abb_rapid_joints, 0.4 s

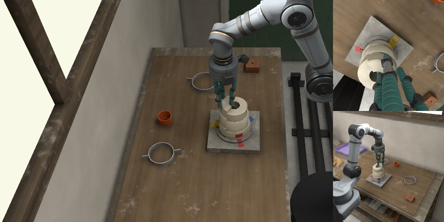R joints -11 14 16 107 -18 67 -99, 542 17 199, -1 1 -100, 98 -22 -1, 36. Torso joints 798. Base. Camera 493 1037 1290, 18 -65 -74, -98 -13 -12
MoveAbsJ [-10.7,13.5,16.2,106.6,-17.5,67.5,-99.2], vmax, fine, tool0;
g_MoveTo 35.9;
Set_torso [798.4];
Set_base [0.0,0.0,0.0];

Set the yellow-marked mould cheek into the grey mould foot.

MoveAbsJ [-10.8,13.6,16.8,107.4,-17.0,65.9,-98.8], vmax, fine, tool0;
g_MoveTo 0.0;
